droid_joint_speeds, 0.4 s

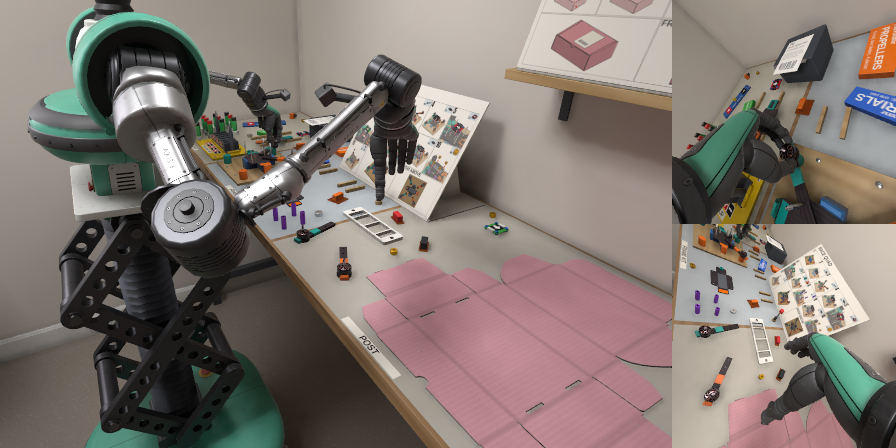R joints -8 61 31 118 92 -86 -33, 382 -359 184, 1 0 -100, 64 77 1, 96, tips 15 -12 123, 21 106 124, 4 106 125, -13 107 122, -28 104 102. L joints 54 75 -69 120 34 -82 98, 452 357 56, 3 1 -100, -69 -73 -3, 23, tips 15 -26 125, 24 -63 125, 6 -65 125, -10 -42 56, -22 -41 51. Torso joints 297. Base. Camera -61 -975 494, 43 77 -47, 87 -49 -1

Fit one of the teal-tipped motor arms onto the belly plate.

[0.00, 0.00, 0.00, 0.00, 0.00, 0.00, 0.00, 0.00, 0.000, 0.000, 0.000, 0.000, 0.000, 0.000, 0.000, 0.000, 0.000, 0.000, 0.000, 0.000, 0.000, 0.000, 0.000, 0.00, 0.00, 0.00, 0.00, 0.00, 0.00, 0.00, 0.68, 0.000, 0.015, 0.000, 0.000, -0.016, 0.000, 0.000, -0.015, 0.000, 0.000, 0.000, 0.003, 0.000, 0.000, 0.000, 0.000, 0.000, 0.000, 0.000]
